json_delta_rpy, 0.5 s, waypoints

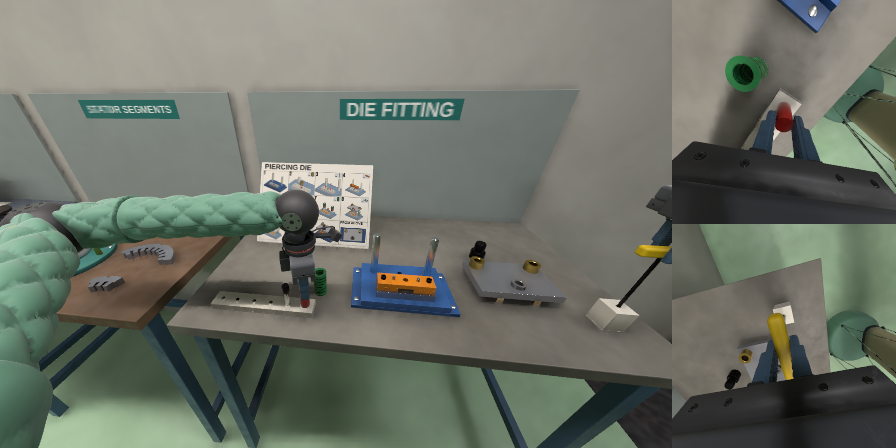R 601 -563 208, 0 0 -100, -100 -4 0, 17. L 527 152 72, 0 0 -100, -92 -39 0, 23. Base. Camera 149 12 473, 86 14 -49, 16 -99 0

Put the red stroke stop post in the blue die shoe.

{"right": {"position": {"x": 0.0, "y": -0.2, "z": -21.1}, "grip": 0.00}, "left": {"position": {"x": -0.1, "y": -0.1, "z": 0.0}, "rotation": {"roll": 0.0, "pitch": -0.1, "yaw": 0.0}, "grip": 0.00}}
